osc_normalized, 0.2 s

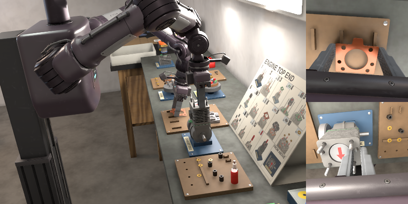R 479 -27 166, 0 -1 -100, 1 -100 1, 12. L 420 272 19, -28 -1 -96, 1 100 -1, 75. Base. Camera 278 -1108 630, 3 93 -38, 99 -8 -11

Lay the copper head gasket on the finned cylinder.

[-0.004, -0.044, 0.124, -0.002, 0.004, -0.097, 0.78, 0.011, -0.068, 0.168, 0.000, -0.009, 0.000, -0.30, 0.000, 0.000, 0.000]
